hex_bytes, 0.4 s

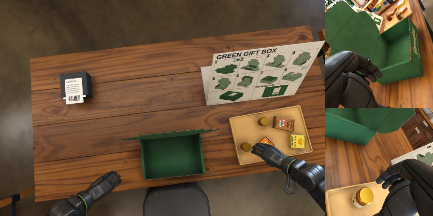R 394 944 -51, 0 100 0, -77 0 64, 60, tips 13 3 105, 18 75 106, 3 76 105, -10 76 102, -23 76 91. L -196 909 -153, 15 98 11, -80 18 -57, 52, tips 12 -7 105, 18 -72 105, 4 -72 105, -11 -72 102, -23 -74 92. Base. Camera 1851, 0 99 16, 100 0 0

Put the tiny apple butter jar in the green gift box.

7E18028138008008004088008008008008008008008008008008008008008008007F57E380A80080080059C800800800800800800800800800800800800800800800800800800
